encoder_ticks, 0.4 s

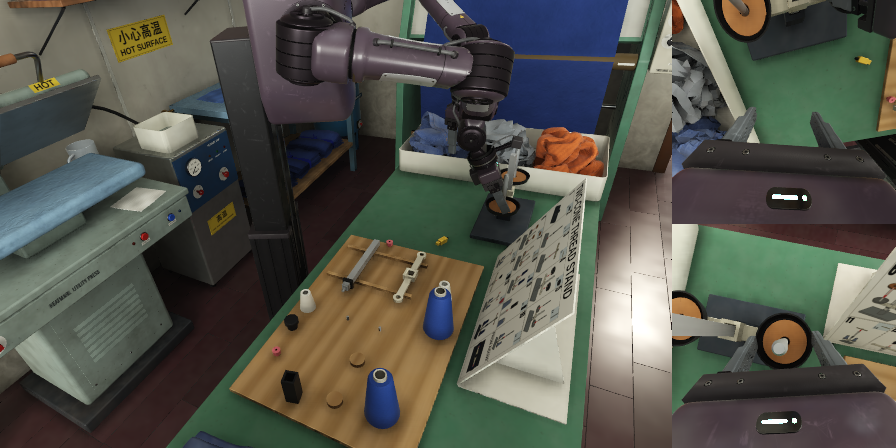R joints 80 4 -118 82 -58 -33 -5, 510 9 125, 45 -5 -89, -12 -99 0, 78. L joints 100 44 -124 110 -62 -2 -68, 427 200 202, 1 0 -100, -66 -75 0, 78. Torso joints 910. Base. Camera 201 -982 756, -11 81 -57, 99 8 -9
2963,2089,701,2978,1391,1677,1990,78,3189,2546,639,3302,1342,2021,1275,78,910,0,0,2048

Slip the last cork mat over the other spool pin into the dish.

2981,2093,700,3001,1378,1683,2011,52,3186,2545,638,3300,1345,2019,1274,78,912,0,0,2048
